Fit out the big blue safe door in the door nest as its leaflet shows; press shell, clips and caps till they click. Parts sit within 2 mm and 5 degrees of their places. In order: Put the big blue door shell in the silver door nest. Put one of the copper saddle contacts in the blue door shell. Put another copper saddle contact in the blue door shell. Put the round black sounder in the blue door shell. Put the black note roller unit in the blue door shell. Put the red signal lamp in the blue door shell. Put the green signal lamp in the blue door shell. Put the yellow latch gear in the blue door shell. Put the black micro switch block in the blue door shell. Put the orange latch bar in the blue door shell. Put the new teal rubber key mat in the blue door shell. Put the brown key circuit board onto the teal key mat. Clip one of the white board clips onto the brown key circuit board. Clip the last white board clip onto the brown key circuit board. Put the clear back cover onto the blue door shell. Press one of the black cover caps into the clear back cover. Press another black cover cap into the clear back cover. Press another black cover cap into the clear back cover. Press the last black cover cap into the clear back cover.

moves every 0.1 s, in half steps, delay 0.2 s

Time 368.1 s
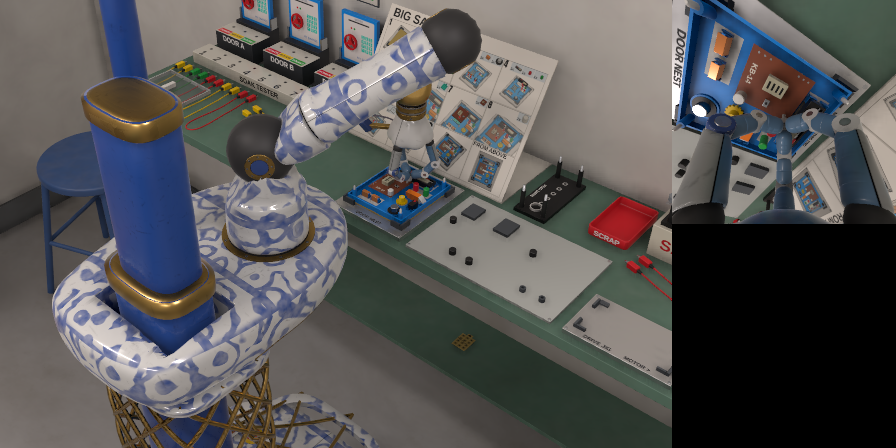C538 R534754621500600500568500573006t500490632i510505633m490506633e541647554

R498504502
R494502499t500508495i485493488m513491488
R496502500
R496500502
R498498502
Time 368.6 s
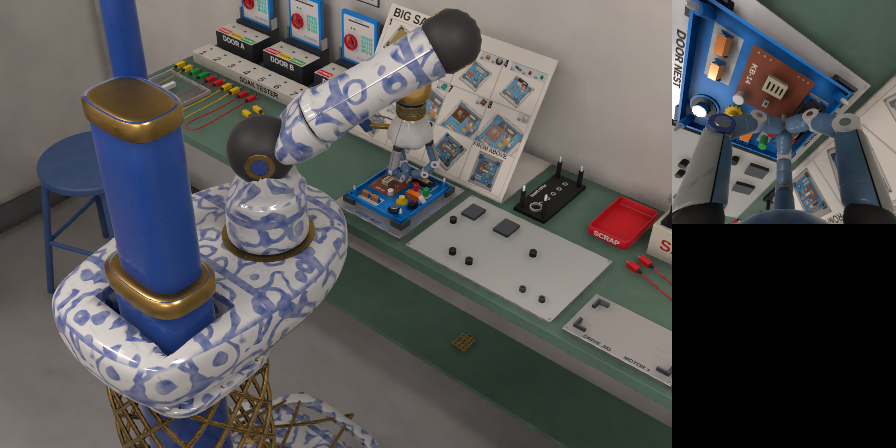C538 R534754621500600500568500573006t500490632i510505633m490506633e541647554

R498500498
R500504498
R500506498
R500506500
R500506500
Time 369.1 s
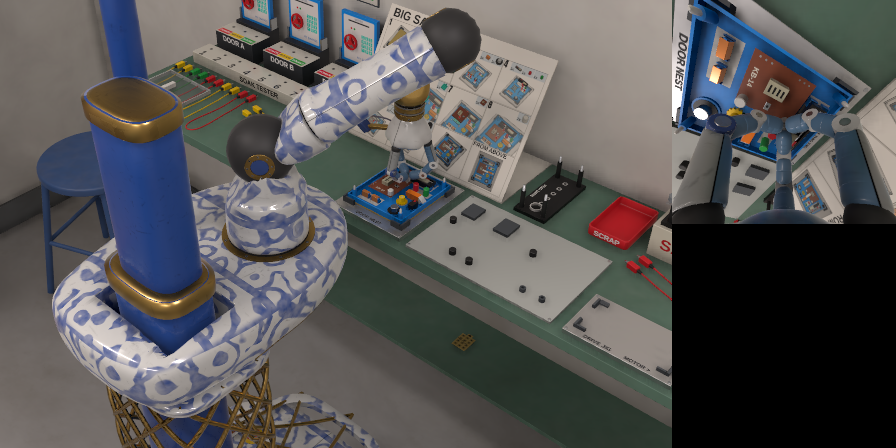C538 R533755621500600500568500573006t500490632i510505633m490506633e541647554

R500506500
R500506500
R500508500
hold
hold
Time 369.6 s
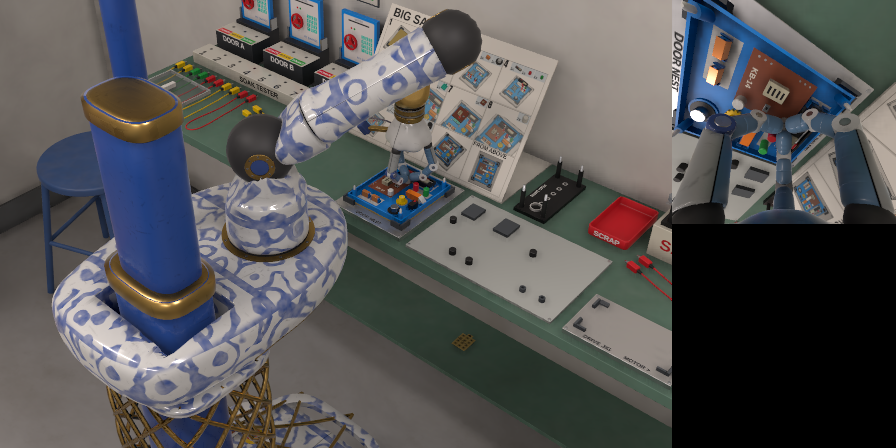C538 R533756621500600500568500573006t500490632i510505633m490506633e542647555

hold
R500506500
hold
hold
R500504500
hold
hold
R500500500
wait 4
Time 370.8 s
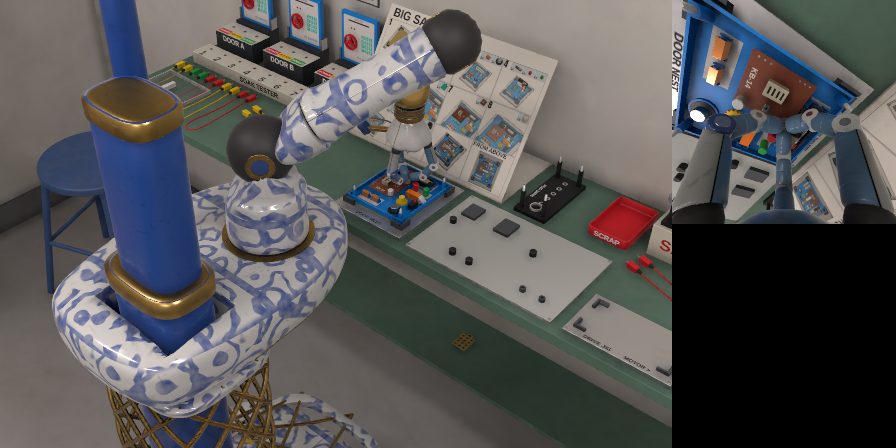C538 R533756621500600500568500573006t500490632i509505633m490506632e542647555

hold
R500506500t500507495i488494490m512493490
R500510500t500506497i489495492m510494492
R500514500m511494492
R500514500t500507496i488494491m512493491
R500514500t500508495i486493489m513493490
Rt500510494
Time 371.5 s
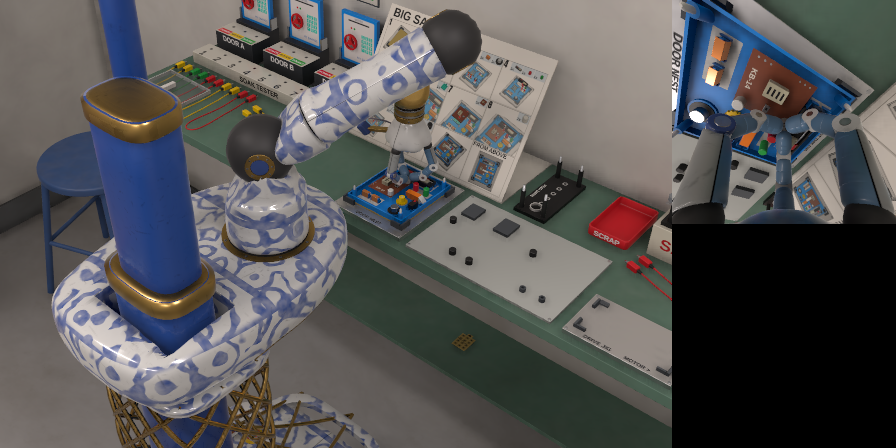C538 R533756621500600500568500573006t500490632i510505632m490506632e542648555

Rt500510494i487492490
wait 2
R502500500t500505497i493496496m507496496
Rt500501500i499500500m501500500
R500502500t500499500i501500500m499500500
Rt500498500i502501500m498501500
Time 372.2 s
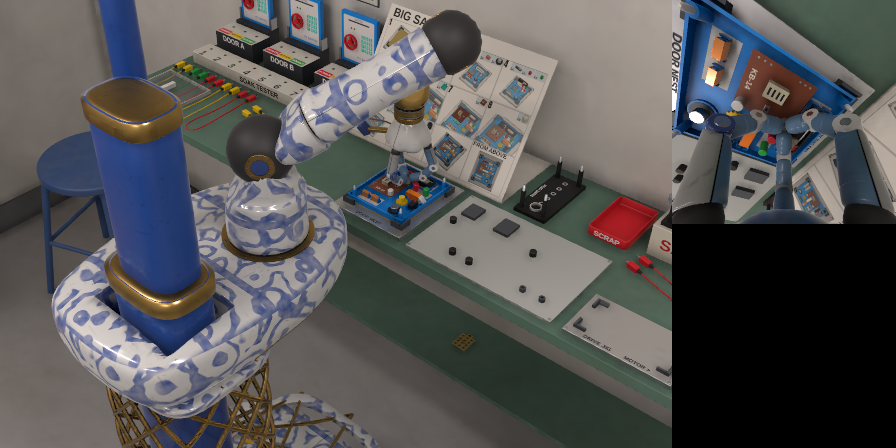C538 R533756621500600500568500573006t500490632i510505632m490506632e542648555

R500496500t500497500i502502500m497502500
R500486500t500496500i503502500m497502500
R500470500m499501500
R500458500t500498500i502501500
R500452500m500500501
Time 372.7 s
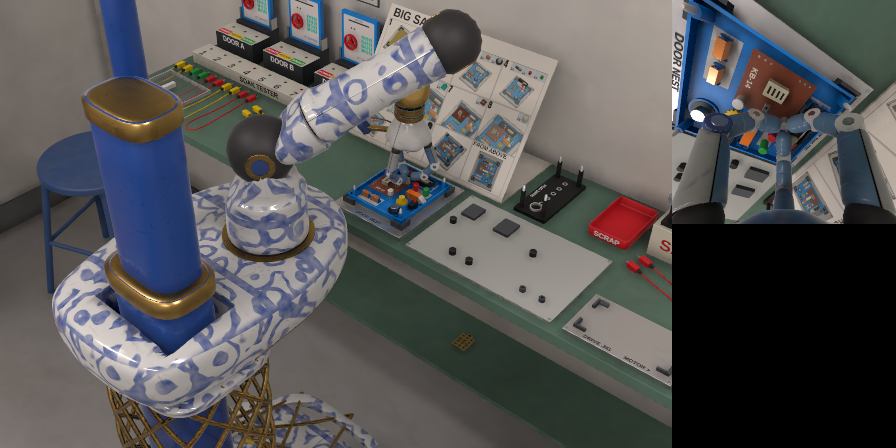C538 R533755621500600500568500573011t500487632i511507632m487507632e541647555

R500454500t500499501
R500472500
hold
R502500500
hold
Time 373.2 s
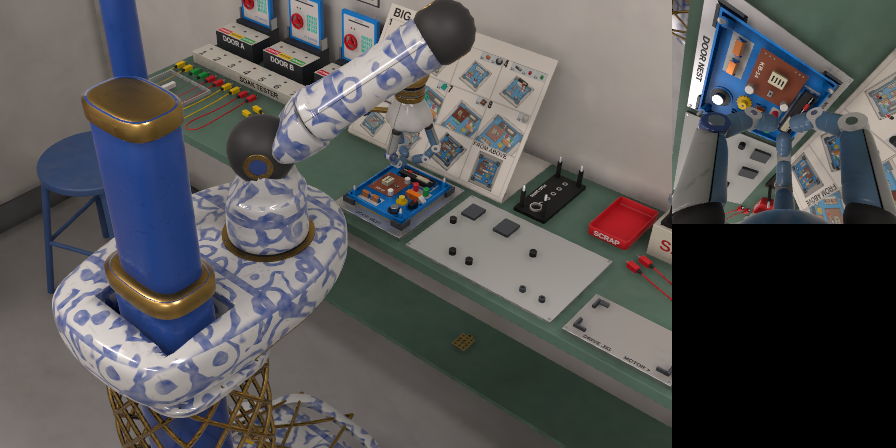C538 R533745621500600500568500573015t500485633i513508632m487508633e538641551

Rt500499500i501500501m499500500
Rt500492506i507504507m493504506
Rt500475514i525514516m475514515
Rt500452516i543525516m457525516
Rt500447508i545526508m455526508
Rt500461500i536521499m464521499
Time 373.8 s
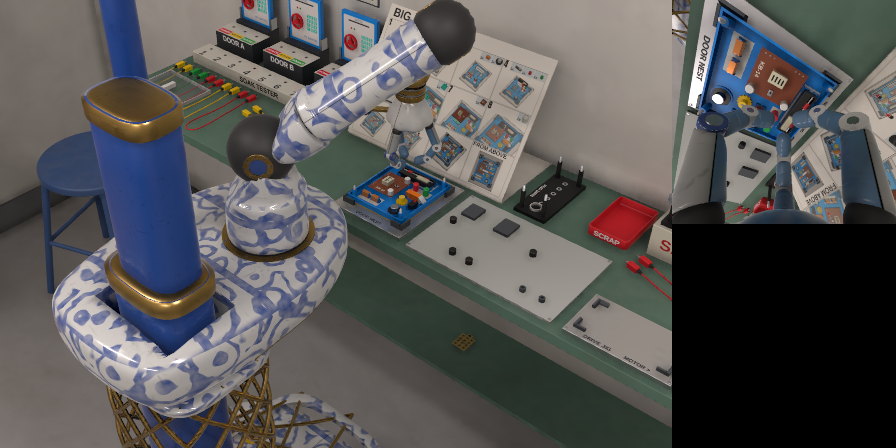C538 R533745621500600500568500573032t500476639i521512640m479512640e538642551

Rt500478496m480512496
hold
hold
hold
Rt500499500
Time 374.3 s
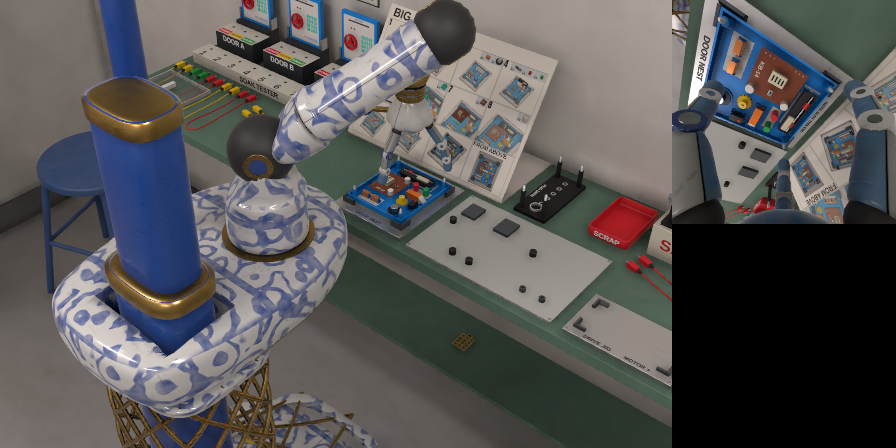C538 R533745621500600500568500573142t500419646i570540647m430541647e538642551

hold
hold
B501505504
B502514510
B503523517
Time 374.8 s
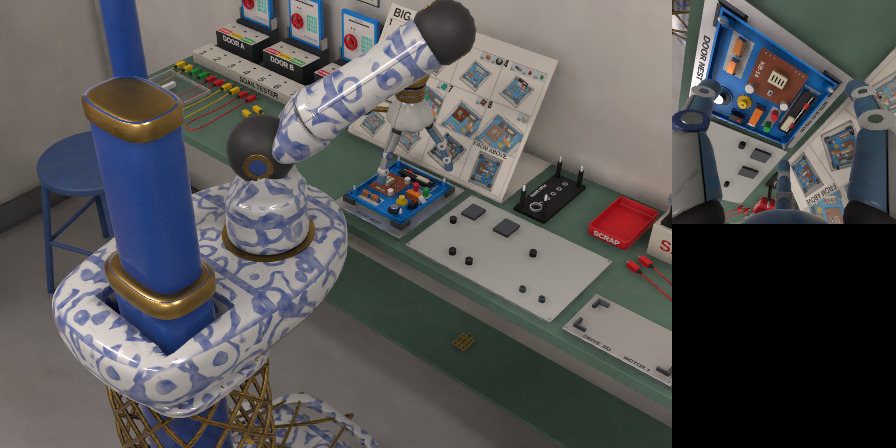C538 R533745621500600500568500573142t500418646i570541647m429541647e538642551

B503532523
B504540529
R498498502 B505547534
B505553538
B505558542
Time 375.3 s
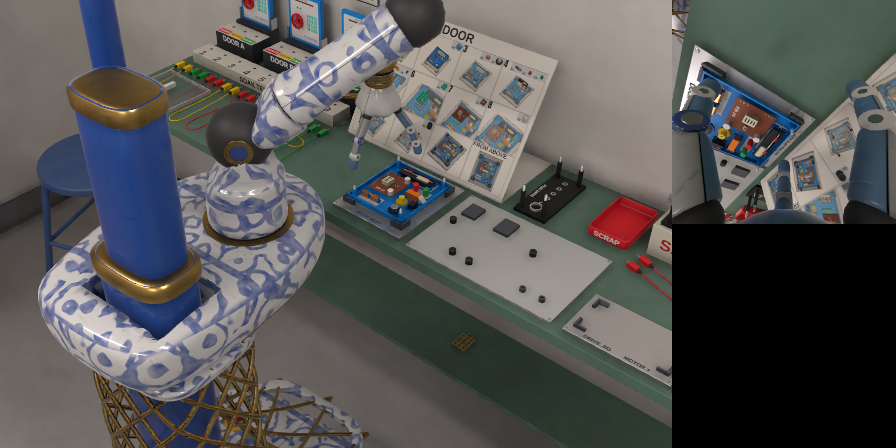C538 R516745638500600500562500579142t500418646i570541647m429541647e528642566

R498500500 B505561544
B506564546
B506564546
B506563545
B505560544
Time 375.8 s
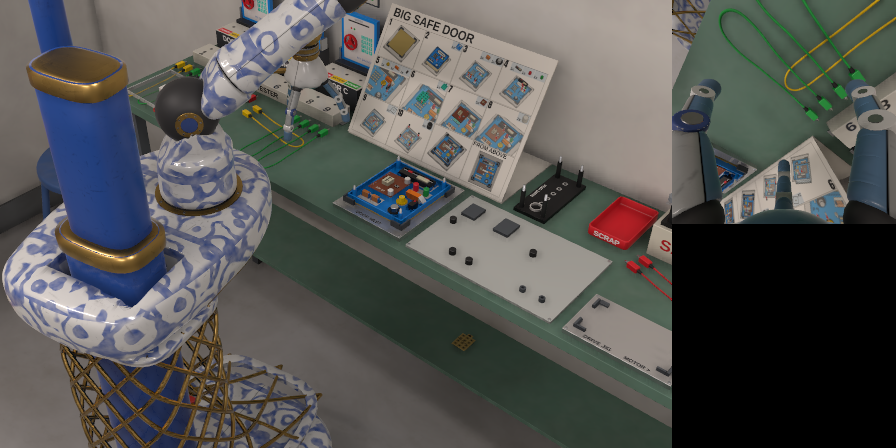C538 R477745668500600500549500587142t500418646i570541647m429541647e502642598

B505556541
B505550536
B505543531
B504536526
B503528520
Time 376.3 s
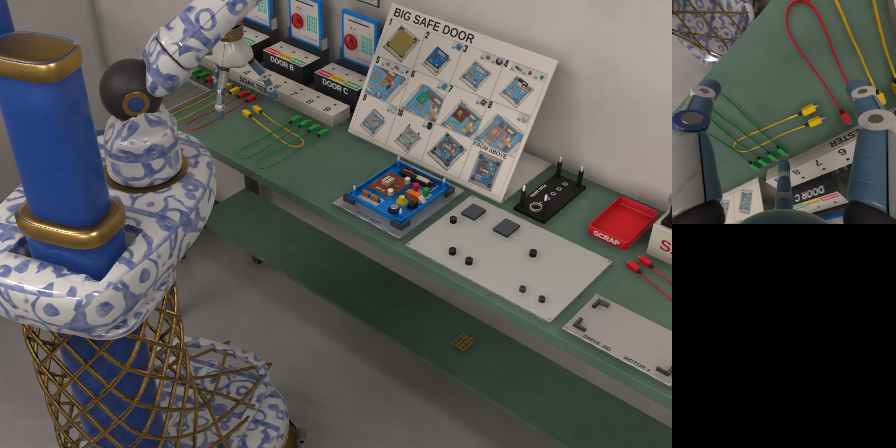C538 R437745691500600500536500593142t500418646i570541647m429541647e471642626

B502518513
B501508507
hold
hold
hold
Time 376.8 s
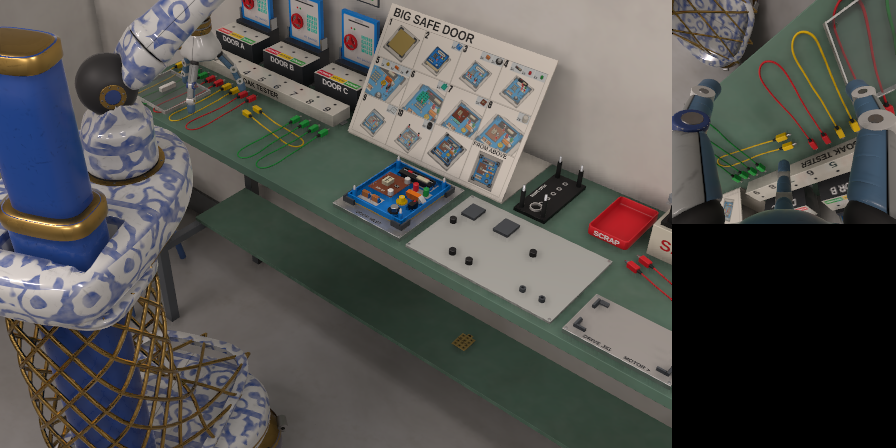C538 R422745697500600500531500595142t500418646i570541647m429541647e456641636

R493500509t500503500i499499500m502499500
R484500520t500508500i494496500m506496500
R474502533500494500500t500513500i490494500m510494500
R467502542500490500500t500511500i490495500m510494500
R464502546502484500500t500508500i491495500m510495500
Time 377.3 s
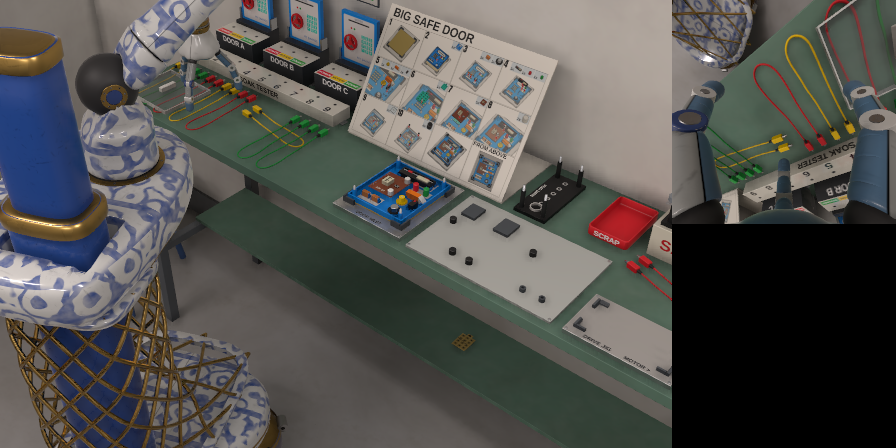C538 R420745700500600500530500595137t500423647i567538647m434538647e456642638

R462502548502480500500t500506500i490495500m510495500
R462502548500478500500t500505500i490494500m510494500
R462502548500476500500t500505500i491495500m510494500
R462502548502476500500t500506500i490494500m510494500
R462502546502478500500t500508500i490494500m510494500
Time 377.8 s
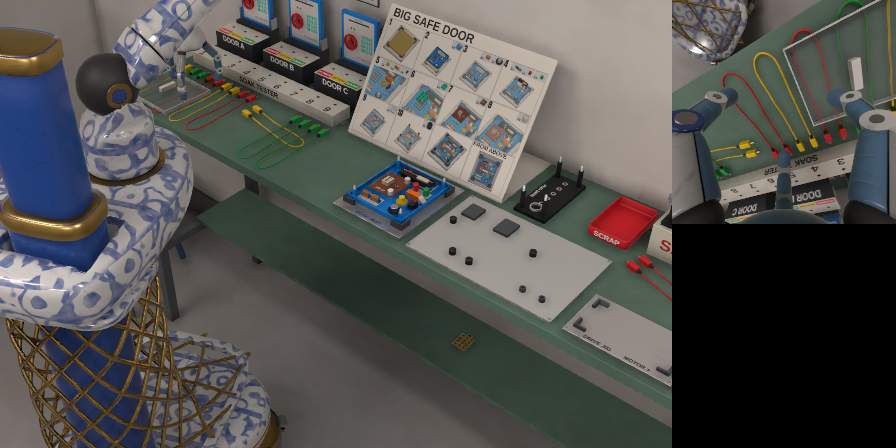C538 R410746713500600499512501599103t500437647i550529647m450529647e450649652

R462502546502478500500t500509500i490494500m510494500
R462504548502478500500t500509500i490494500m510494500
R462508548502478500500t500508500i490494500m510494500
R465512544500478500500t500508500i489494500m511494500
R470524537500476500500t500511500i489494500m511494500
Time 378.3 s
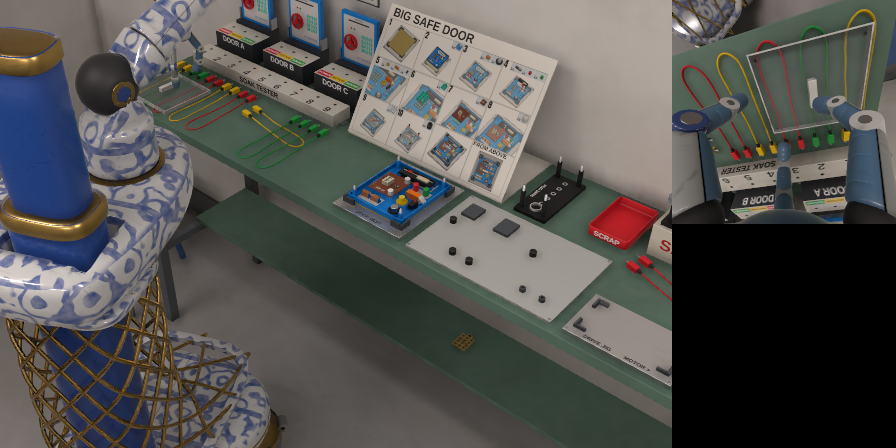C538 R401746724500600500494500600075t500448647i537522647m463521647e445654661

R476536529502478500500t500512500i489494500m511494500
R488536517502482498500t500512500i495497500m505497500
R495528506502488498500t500512500i495497500m505497500
R500514500502494500500t500512500i496498500
Rt500502500i496497499m504498499
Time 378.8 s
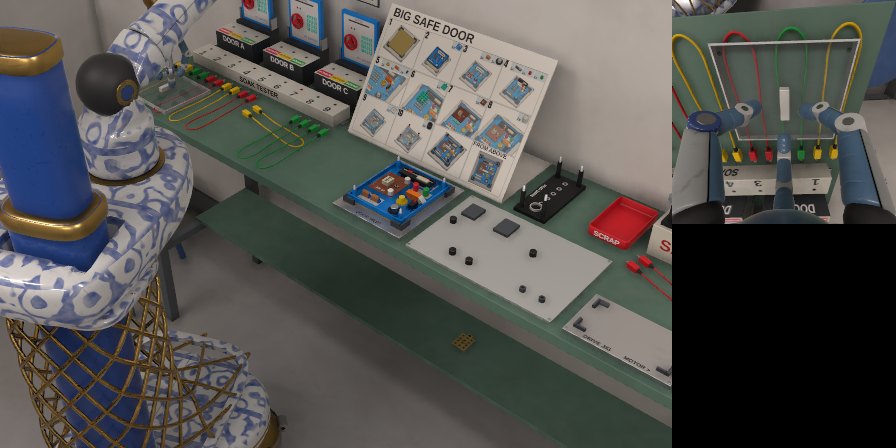C538 R395754732500600500475501597044t500464647i524514647m477514647e438663670

Rt500506498i489493496m511494496
Rt500504500i499499500m501499500
R500500500t500506498i496498498m504497498
R500508500t500502501i499500502m500500502
R500516500500498500500t500504501m502499501
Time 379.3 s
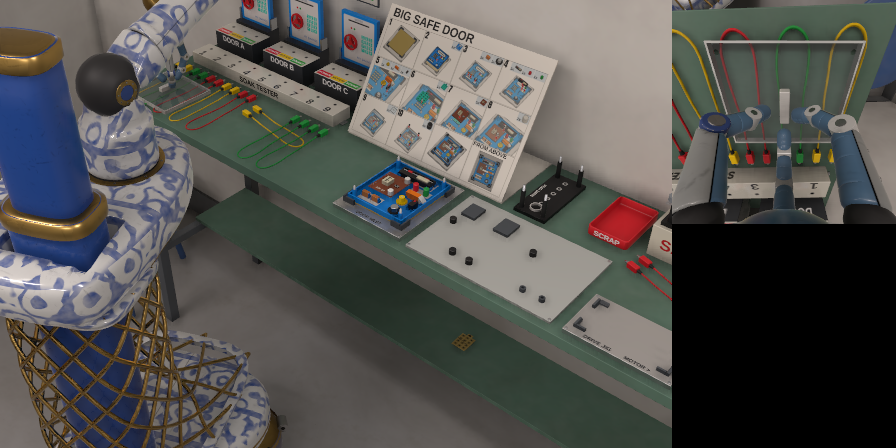C538 R395755732500600500474500597026t500475646i517509646m483510645e439664670

R500516500i498499501m502499501
R500512500t500505500i496497500m504498500
Rt500506500i495497500m504498500
Rt500506500m500500501
Rt500505500i500500499m499500500
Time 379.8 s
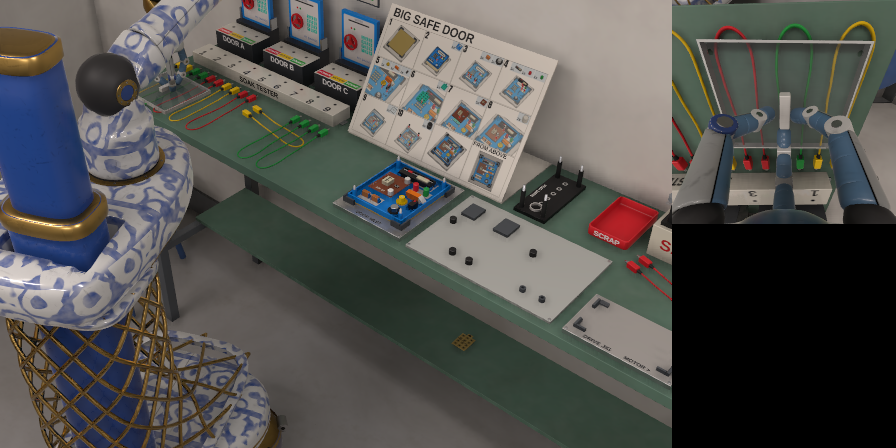C538 R395758732500600500473500596019t500480647i514508647m486509647e439666671

Rt500506500i501501500
Rt500502499i497499499m503499499
Rt500504497i491494496m509495496
Rt500507496i485491493m514492493
Rt500510495i484491491m516491492
Rm515493492
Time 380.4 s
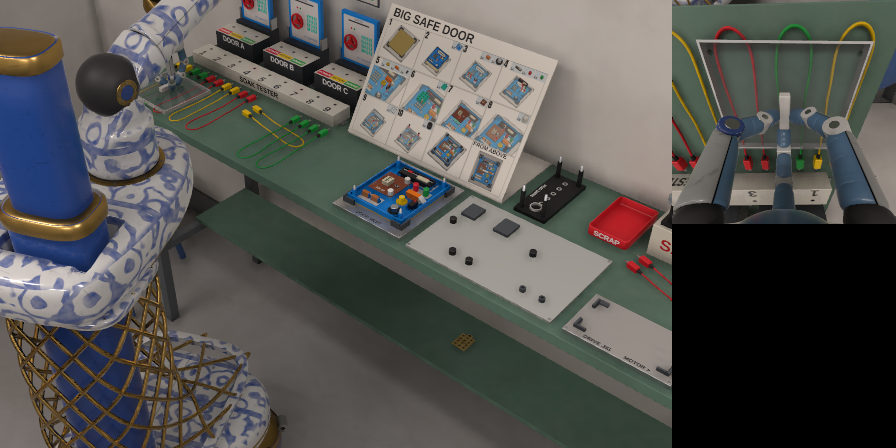C538 R395758732500600500473500596012t500486646i511507646m487507646e439666671

R500500500i486492492
R500494500i488493493m512494493
R500482500t500508496i489493494m511495494
R500460500500494500500t500507497i491494495m509496496
R502442496500486500500
R518428484500478500500i490493494m510496495
R538428468498472500500t500509496i489492493m511495494
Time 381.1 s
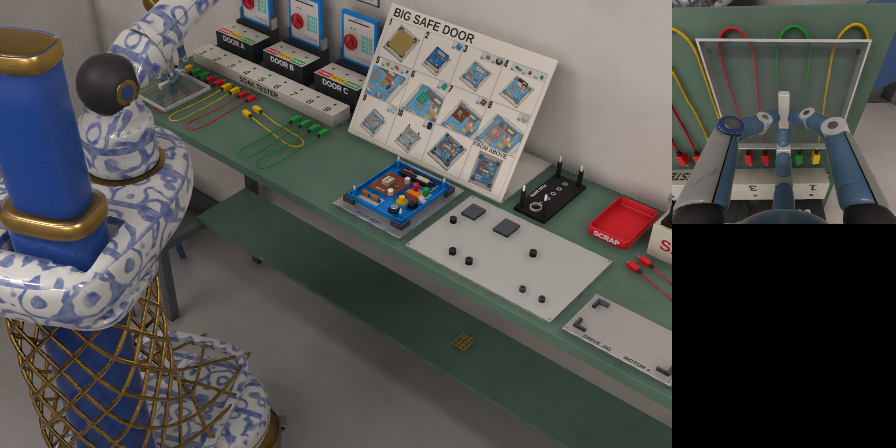C538 R395754732500600500472500596011t500486646i511507646m488507646e439664670

R565450443498470500500t500510495i487491492m513494493
R587478424498468500500
R598494415498468500500
R601498413498468500500
R599500413498470502500
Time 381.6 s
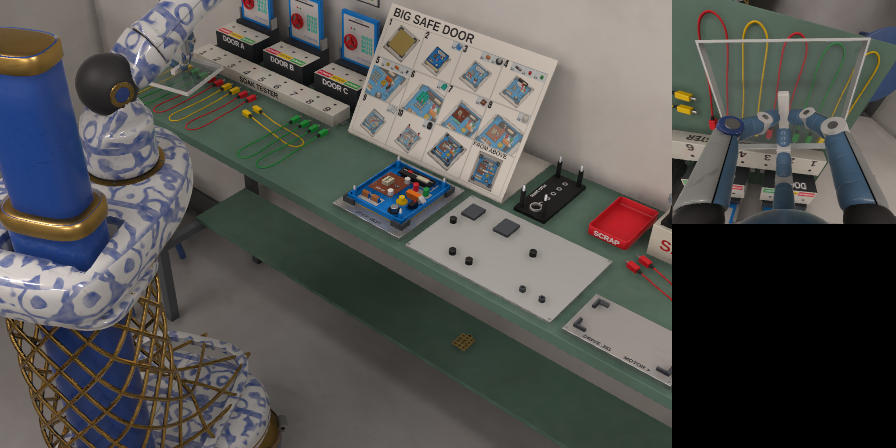C538 R407741721500600501450499586011t500487646i511507646m488507646e450654656

R601500411498470500500e561498394
R601500411498468500500
R601500411498468500500
R599502413498468500500
R599500413498470500500
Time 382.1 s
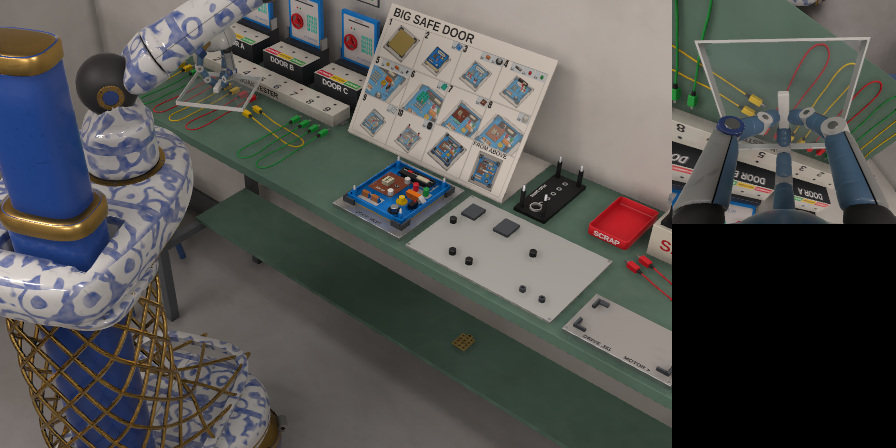C538 R433740699500600501427499569011t500487646i511507646m488507646e466651629

R599500413498470500500
R599500413498470500500e512516395
R596500415498468500500e506520400
R598500415498468498500e499520403
R599500413498468498500
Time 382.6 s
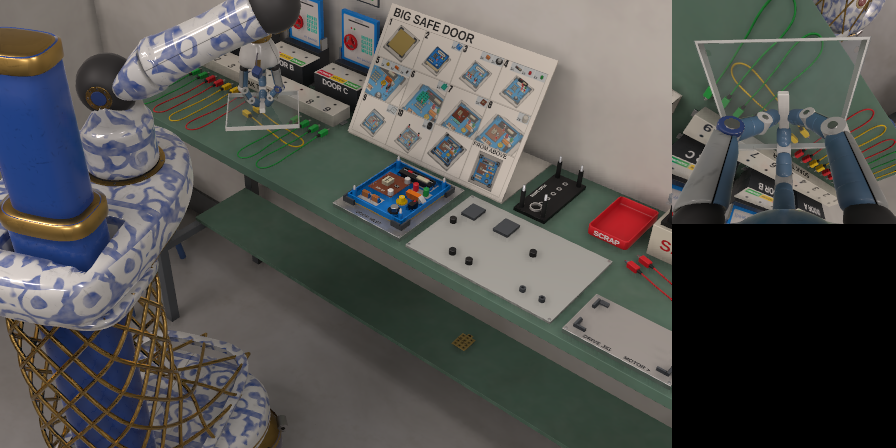C538 R459740676499600501411499546011t500487646i511506646m488507646e472653600

R598500415498470498500
R598500415498470500500
R598500415498468500500e481504437
R598500415498468498500e479496451
R598498415498468498500t500510495i487490492m512494494
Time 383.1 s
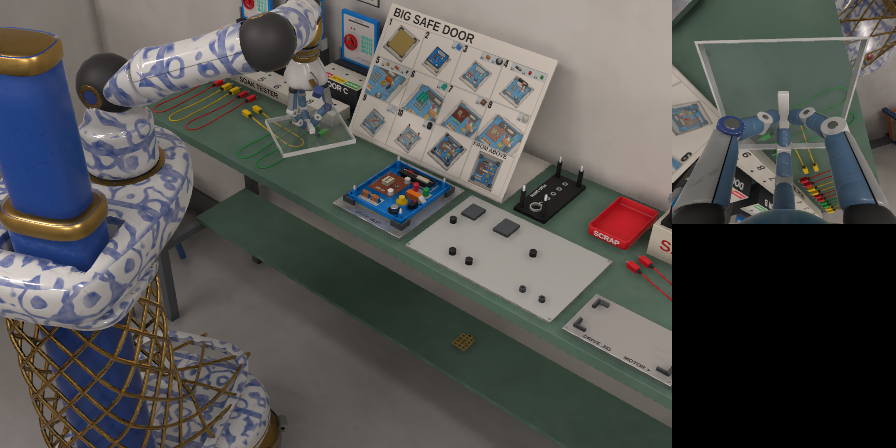C538 R484740653499600500402499519011t500487646i511506646m488507646e470658576

R601498413498468498500
R598500415500470498500e491506475
R596502417500470498500e494502485
R592500420498470498500e499512490
R576508434498474498500e507528493
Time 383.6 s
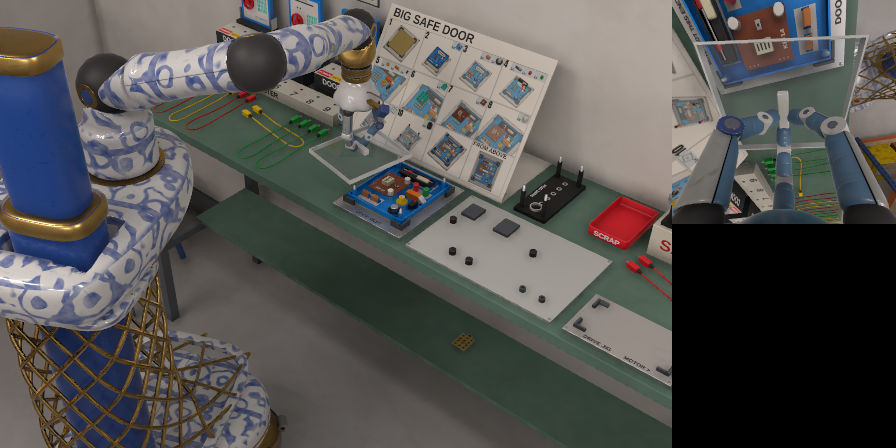C538 R510741631499600501400499491011t500486646i512506646m488507646e466660565

R558516450498480498500e508528497
R533522472498488498500e508516503
R516522488e505504507
R506514499e502498504
hold
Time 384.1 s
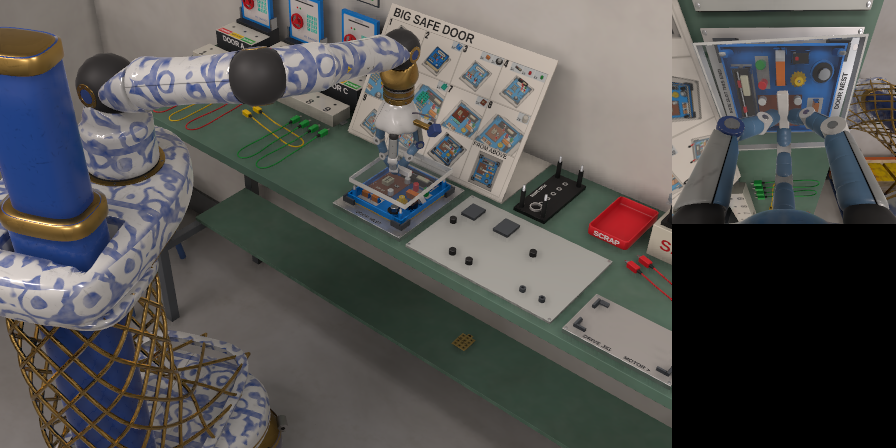C538 R527744615499600500404499471011t500486646i512506646m488507646e467666564

hold
hold
hold
Rm510494494
R500498502
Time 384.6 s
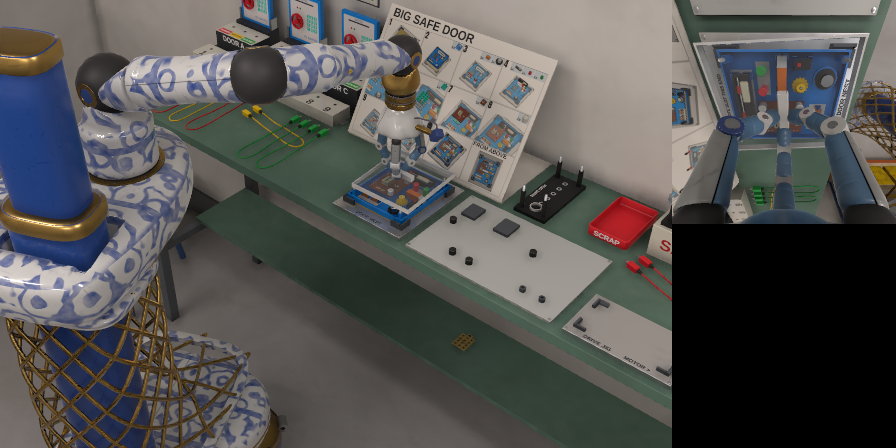C538 R528745615500600500404500471011t500486646i512506646m488507646e467665564

hold
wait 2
R494500503500502500500
R491502507500506500500
R491504507
R493506507500504500500
